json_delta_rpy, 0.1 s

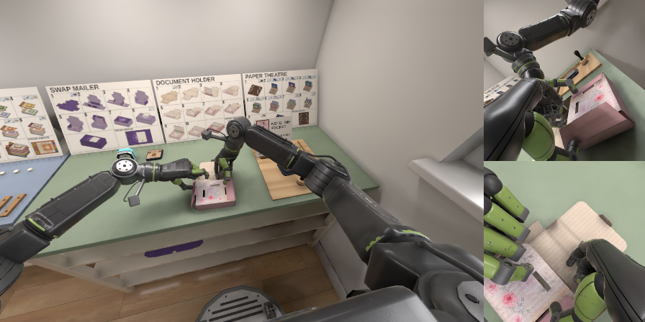R 504 -21 826, -60 18 -78, 79 31 -53, 40, tips 15 9 115, 15 84 117, 6 44 74, -10 40 66, -21 39 59. L 490 58 851, 9 -53 -85, -1 85 -53, 39, tips 15 -10 115, 15 -85 116, 6 -44 74, -10 -40 66, -21 -39 60. Base. Head -12 44. Camera 101 -17 1315, 70 -15 -70, -21 -98 0

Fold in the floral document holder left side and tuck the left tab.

{"right": {"grip": 0.50}, "left": {"position": {"x": 0.2, "y": -0.6, "z": -0.4}, "grip": 0.40}}
